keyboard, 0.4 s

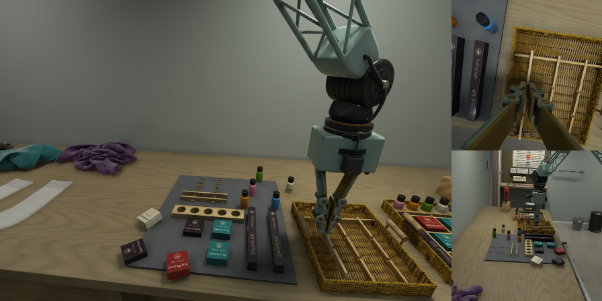R 254 378 446, 0 100 0, 100 0 -4, 4. Base. Camera 442, 1 39 92, 100 -2 0

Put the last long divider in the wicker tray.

> f6 s1 x4
